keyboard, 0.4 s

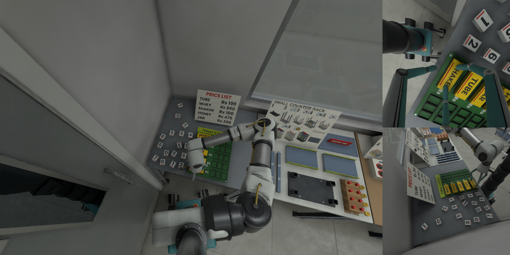R 25 1115 251, 1 100 2, 24 -2 97, 61, tips 0 -35 199, 33 18 198, -35 18 198. Base. Camera 1153, 0 89 46, 100 0 0

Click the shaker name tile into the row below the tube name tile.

> a39 r21 w39 k5 e16 j2 x11 thumb 0 4 -1 index -4 -2 -1 middle 4 -3 -1
